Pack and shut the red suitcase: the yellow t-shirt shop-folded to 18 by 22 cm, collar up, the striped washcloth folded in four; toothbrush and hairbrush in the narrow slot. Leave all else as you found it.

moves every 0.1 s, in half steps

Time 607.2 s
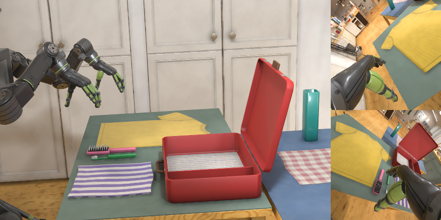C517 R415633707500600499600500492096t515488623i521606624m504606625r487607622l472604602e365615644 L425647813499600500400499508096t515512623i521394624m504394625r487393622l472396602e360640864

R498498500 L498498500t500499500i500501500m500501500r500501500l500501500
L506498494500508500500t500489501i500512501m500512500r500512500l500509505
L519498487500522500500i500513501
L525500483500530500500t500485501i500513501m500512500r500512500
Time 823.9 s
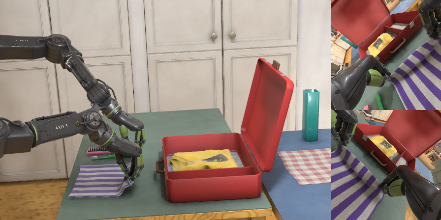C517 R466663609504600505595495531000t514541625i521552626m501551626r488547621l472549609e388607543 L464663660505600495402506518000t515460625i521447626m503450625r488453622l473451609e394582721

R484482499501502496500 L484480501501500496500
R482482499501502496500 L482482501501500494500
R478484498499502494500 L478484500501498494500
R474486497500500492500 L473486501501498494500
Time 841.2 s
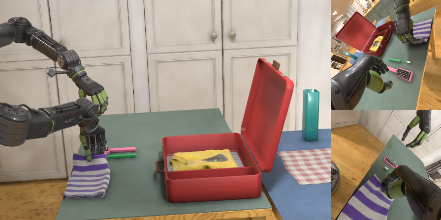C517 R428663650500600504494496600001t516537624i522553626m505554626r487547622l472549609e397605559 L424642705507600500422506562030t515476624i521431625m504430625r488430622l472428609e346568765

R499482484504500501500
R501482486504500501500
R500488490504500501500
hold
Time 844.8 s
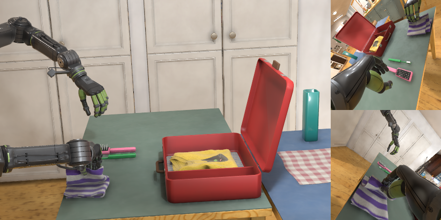C517 R431660612498588548495452588000t516539624i522554627m505554627r487547622l472549609e374615531 L424642705507600500422506562030t515476624i521431625m504430625r488430622l472428609e346568765

R498508487
R499502496
hold
hold
hold
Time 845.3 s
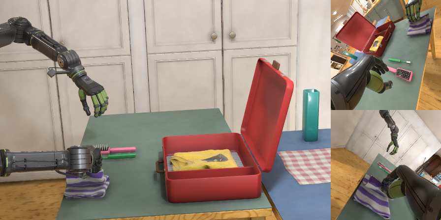C517 R431661611497587550495450587000t516539624i522554627m505554627r487547622l472549609e373616532 L424642705507600500422506562030t515476624i521431625m504430625r488430622l472428609e346568765

hold
R497504495502498498500
R498508489e500500500
R498510487504500501500
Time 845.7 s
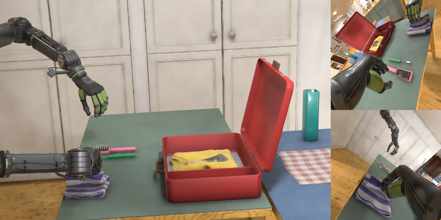C517 R431663609497586551494449586000t516539624i522554627m505554627r487547622l472549609e373616532 L424642705507600500422506562030t515476624i521431625m504430625r488430622l472428609e346568765

R498510487
R496510489504500501500
R498510489 L498498500
R498512489
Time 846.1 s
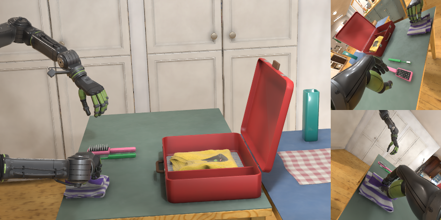C517 R431665607497585553495447585000t516539624i522554627m505554627r487547622l472549609e372617532 L424642705507600500422506562030t515476624i521431625m504430625r488430622l472428609e346568765

R498512489
R498512489
R498512489
hold
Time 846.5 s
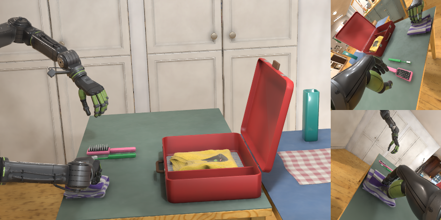C517 R430669605497585553495447585000t516539624i522554627m505554627r487547622l472549609e372618532 L424642705507600500422506562030t515476624i521431625m504430625r488430622l472428609e346568765

hold
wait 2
R499498496498500500500t504536481i496475489
R500500492496500499500t502525488i498484493m499494495r499506500l499506501
R498500491494500499500t500502497i499503498m499507498r500513501l498514501
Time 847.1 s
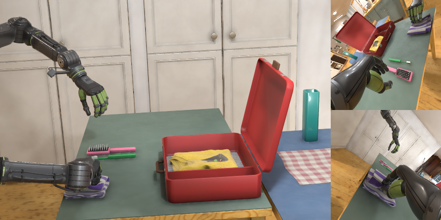C517 R431669604497586551494449586001t516538624i523553627m505554627r487548622l472550609e372618532 L424642705507600500422506562030t515476624i521431625m504430625r488430622l472428609e346568765

R498498491494500499500t499486500i499516499m499514499r500522500l500521500
R500498492494500499500t498482501i497513498m500513499r500516500
R500498492494500499500t499481501i497516498m500513500r501508499
R500498492494500501500t500492501i499507500m500506500r500506499l501506500
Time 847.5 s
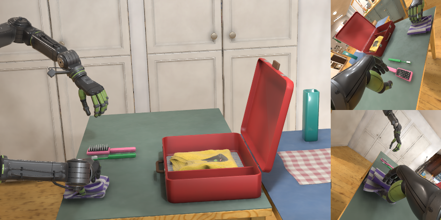C517 R431669603497588547494453588031t515523624i521568625m504569625r487568622l472570609e372616531 L424642705507600500422506562030t515476624i521431625m504430625r488430622l472428609e346568765

R500498492494500501500t500499500m500502500
R498498491494500499500i501499501
R498500491494500499500r500501500
R498500491494500499500
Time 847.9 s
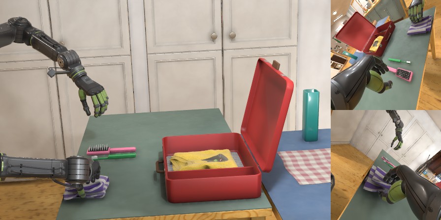C517 R431669601497590543494457590035t515522624i521572625m504571625r487572621l472574610e372615530 L424642705507600500422506562030t515476624i521431625m504430625r488430622l472428609e346568765

R500498492494500499500
hold
hold
hold
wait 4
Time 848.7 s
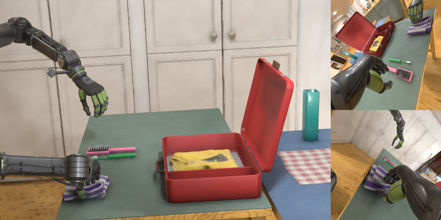C517 R431669600498591541494459591034t515522624i521571625m504571625r487572621l472574610e372614529 L424642705507600500422506562030t515476624i521431625m504430625r488430622l472428609e346568765

R497498493496500499500
R498500487494500501500
R499500484492500500500
R499500484492500498500
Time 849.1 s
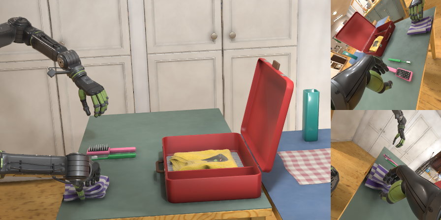C517 R431669598497593538494462592034t515522624i521571625m504571625r487572621l472574610e372613528 L424642705507600500422506562030t515476624i521431625m504430625r488430622l472428609e346568765

R499500484492500498500e502486492
R499500484492500500500
R499498484
R499498485496500499500
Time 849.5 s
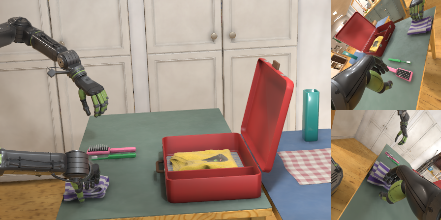C517 R431670594498595532494468594034t515522624i521571625m504571625r487572621l472574610e372611527 L424642705507600500422506562030t515476624i521431625m504430625r488430622l472428609e346568765

R499498485494500499500
R499498485494500499500
R499498485496500499500
R499498485496500499500
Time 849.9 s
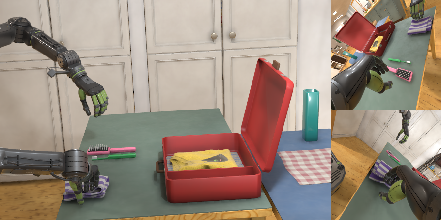C517 R431670590498596529494471596034t515522624i521571625m504571625r487572621l472574610e371609526 L424642705507600500422506562030t515476624i521431625m504430625r488430622l472428609e346568765

hold
hold
hold
R499498494494500501500
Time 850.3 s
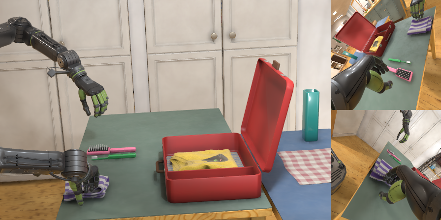C517 R431670589499596527494473596034t515522624i521571625m504571625r487572621l472574610e371609525 L424642705507600500422506562030t515476624i521431625m504430625r488430622l472428609e346568765

R499498485488500500500
R498496481486500499500
R497500483486500499500
R498506489486500499500
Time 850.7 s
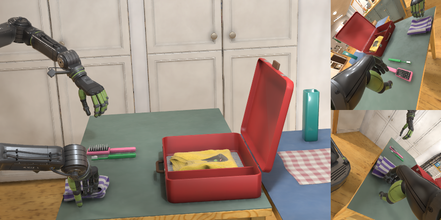C517 R431670585499598518494482598034t515522624i521571625m504571625r487572621l472574610e372607524 L424642705507600500422506562030t515476624i521431625m504430625r488430622l472428609e346568765

R497510495486500499500
R496512497484500499500
R496512499484500497500
R497506506
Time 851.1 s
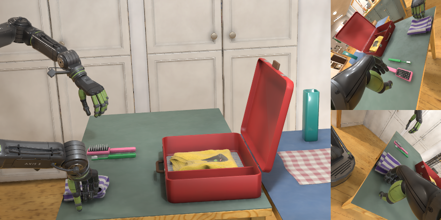C517 R431673584500600506494494600034t515522624i521571625m504571625r487572621l472574610e373606524 L424642705507600500422505562030t515476624i521431625m504430625r488430622l472428609e346568765

R496500509498500500500
R498498512
R497498514
R497498514
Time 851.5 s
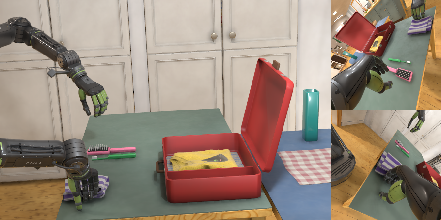C517 R431673586500600505494495600034t515522624i521571625m504571625r487572621l472574610e373606525 L424642705507600500422506562030t515476624i521431625m504430625r488430622l472428609e346568765

R497498514
hold
hold
R498498500
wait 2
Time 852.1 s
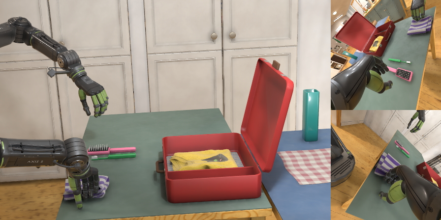C517 R431673589500600505494495600034t515522624i521571625m504571625r487572621l472574610e374606525 L424642705507600500422506562030t515476624i521431625m504430625r488430622l472428609e346568765

R499498504
R498498508
R498498510
R497498507e506494501
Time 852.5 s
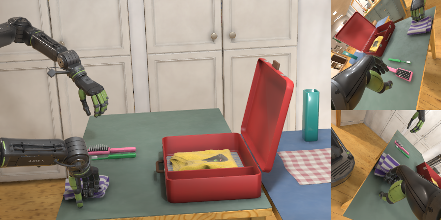C517 R431673590500600505494495600034t515522624i521571625m504571625r487572621l472574610e374607526 L424642705507600500422506562030t515476624i521431625m504430625r488430622l472428609e346568765

R497498507
R498498508
R498498510
R498498508
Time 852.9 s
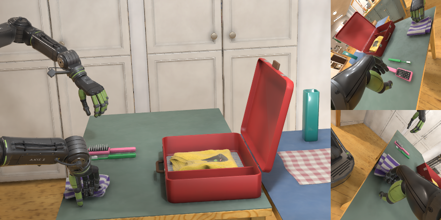C517 R430673592500600505494495600034t515522624i521571625m504571625r487572621l472574610e375606526 L424642705507600500422505562030t515476624i521431625m504430625r488430622l472428609e346568765

hold
hold
hold
R498490489t500497500i500503500m500503500r500503500l500503500
R499480484
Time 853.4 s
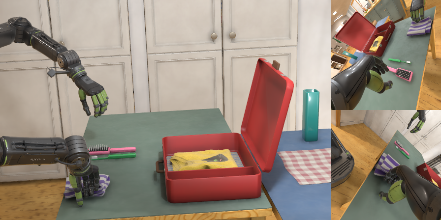C517 R430673592500600505493495600034t515522624i521571625m504571625r487572621l472574610e375606526 L424642705507600500422506562030t515476624i521431625m504430625r488430622l472428609e346568765

R498470487498500500500
R499462496496500499500t500499500
R498460500494500501500
R498460502
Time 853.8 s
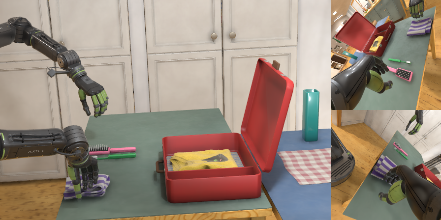C517 R430665590500600503494497600040t515519624i521574625m504574625r487575621l472577610e375602524 L424642705507600500422506562030t515476624i521431625m504430625r488430622l472428609e346568765

R497470516494500499500
R497478528494500499500
R495482538494500501500
R497484536492500500500
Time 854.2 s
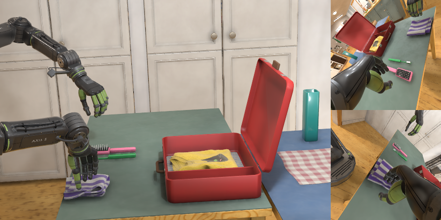C517 R430660595500600498494502600040t515519624i521574625m504574625r487575621l472577610e377601526 L424642705507600500422505562030t515476624i521431625m504430625r488430622l472428609e346568765

R497484536492500498500
R497484536494500499500
R495484536494500499500
R495486536494500499500e523488519
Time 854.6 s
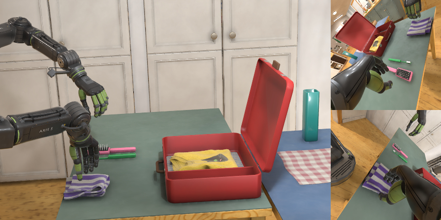C517 R430657603501600493494507600040t515519624i521574625m504574625r487575621l472577610e382600530 L424642705507600500422505562030t515476624i521431625m504430625r488430622l472428609e346568765

R497492536494500499500e524492523
R497500538494500501500
R496504540492500500500
R497504538492500498500
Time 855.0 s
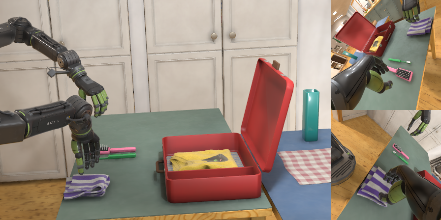C517 R430657611501599487494513599040t515519624i521574625m504574625r487575621l472577610e387599536 L424642705507600500422506562030t515476624i521431625m504430625r488430622l472428609e346568765

R497504538494500499500
R497504538494500499500
R497504538492500498500
R495504538492500498500
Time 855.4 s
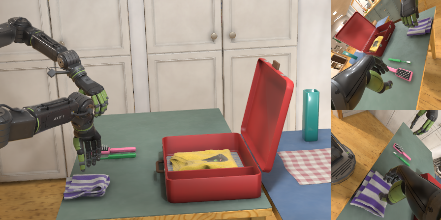C517 R429658620501598482494518598040t515519624i521574625m504574625r487575621l472577610e392600543 L424642705507600500422506562030t515476624i521431625m504430625r488430622l472428609e346568765

R496502540494500499500
R497502536494500499500
R498502520
R497500506
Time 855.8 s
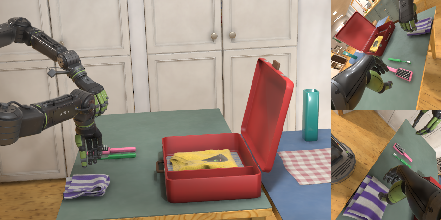C517 R429659627502597477494523597040t515519624i521574625m504574625r487575621l472577610e395601550 L424642706507600500422506562030t515476624i521431625m504430625r488430622l472428609e346568765

R496498497500500500500
hold
R498498498
R500506502
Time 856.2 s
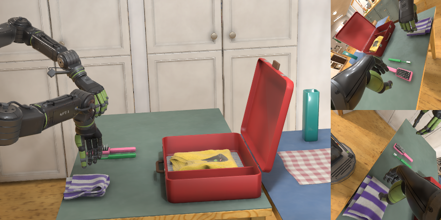C517 R429659627502597477494523597040t515519624i521574625m504574625r487575621l472577610e395601550 L424642705507600500422506562030t515476624i521431625m504430625r488430622l472428609e346568765

R498516502
R498520502
R498520502
R498520502
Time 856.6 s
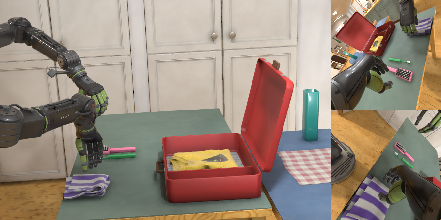C517 R429664628502597477494523597040t515519624i521574625m504574625r487575621l472577610e395603551 L424642706507600500422506562030t515476624i521431625m504430625r488430622l472428609e346568765

R496518501
R498516500
R498516498
R498516498
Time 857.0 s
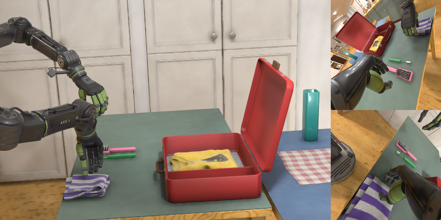C517 R429668628502597477494523597040t515519624i521574625m504574625r487575621l472577610e394605552 L424642706507600500422506562030t515476624i521431625m504430625r488430622l472428609e346568765

R498516498
R498516498
R498514498
hold
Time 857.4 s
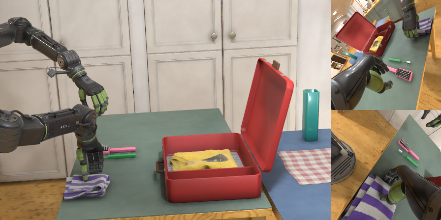C517 R429672628502597477494523597040t515519624i521574625m504574625r487575621l472577610e394606552 L424642706507600500422506562030t515476624i521431625m504430625r488430622l472428609e346568765

R498500500
Re504494501
hold
hold
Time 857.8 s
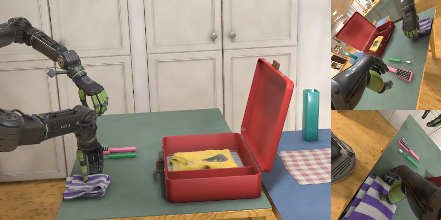C517 R429672628502597477494523597040t515519624i521574625m504574625r487575621l472577610e394606552 L424642706507600500422506562030t515476624i521431625m504430625r488430622l472428609e346569765

hold
R499500496t500505500i500495500m500495500r500495500l500497500
R499500496502500500500
R499498496t500505500i500495500l500497500
R499498496502500500500t500505500i500495500m500495500r500495500l500496500
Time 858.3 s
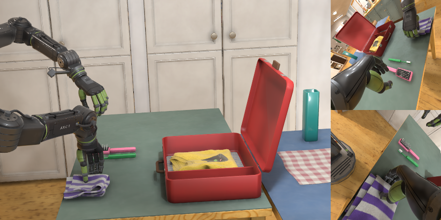C517 R429672628501598478494522597032t515523624i521569625m504570625r487570621l472574610e394606552 L424642706507600500422506562030t515476624i521431625m504430625r488430622l472428609e346569765

R499498496i500495500
R499500494502500500500t500505500i500494500m500495500r500496500l500496500
Rt500505500i500494500m500495500r500495500l500495500
R499500496502500498500t500505500i500494500m500495500l500495500
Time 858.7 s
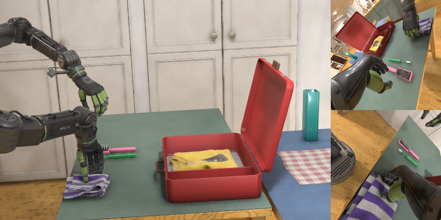C517 R429672627501598479494521598022t515526625i521563626m504564625r487565621l472569610e393606551 L424642706507600500422506562030t515476624i521431625m504430625r488430622l472428609e346569765

R499500496504500499500t500506500i500494500m500495500r500495500l500494500
R499500494t500506499i500494499m500495500r500495500l500494499
R497500493t500507499i500494499m500495500r500495500l500494499
R497502493502500500500t500507499i500494500m500495500r500495500l500494500
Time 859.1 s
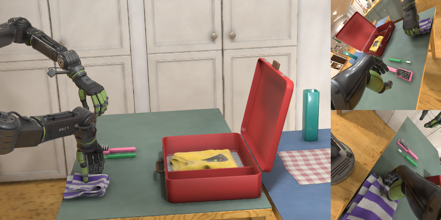C517 R429672626502598481494519598013t515530625i521557625m504558625r487559621l472562609e393606550 L424642706507600500422506562030t515476624i521431625m504430625r488430622l472428609e346569765

Rm500495500r500495500
R499502496502500500500t500502500i500494500m500495500r500495500l500495500
R499502494t500502499i500492498m500494499r500495500l500494500
R498502491m500494500r500495500l500494500
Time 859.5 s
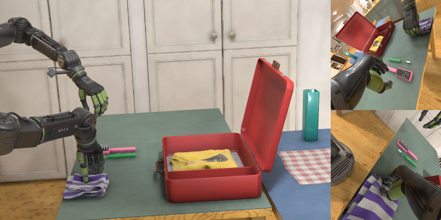C517 R429672626502598482494518598009t515529625i522553626m504553626r487554622l472555609e392607549 L423642706507600500422506562030t515476624i521431625m504430625r488430622l472428609e346569765

Rm500494500r500495500l501494500
Rt500507499i499498500m500498500r500495500l501495500
Rt501521495i498491497m501496497
Rt503535487i498483493m501493495
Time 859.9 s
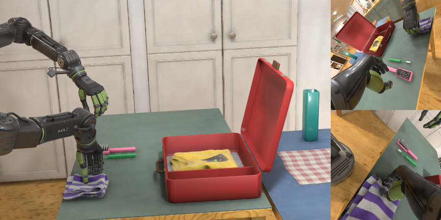C517 R429672626502598482494518598008t515528625i521551626m504551626r487549622l473549610e392607549 L424642706507600500422506562030t515476624i521431625m504430625r488430622l472428609e346569765

Rt505544480i497477489m501489494
Rm501489494
R498502498
Rt505543480m503488494
